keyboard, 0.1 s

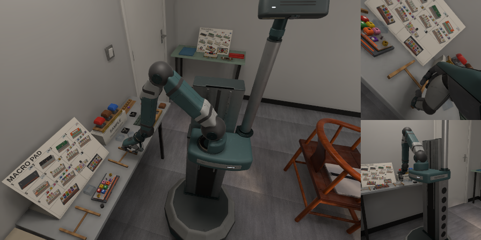R -296 893 730, -4 100 4, -98 -5 21, 8, tips 18 30 107, 18 63 108, 6 43 74. Base. Camera 1691, 0 65 76, 100 -1 0

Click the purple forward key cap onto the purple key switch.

B -31 0 0.1
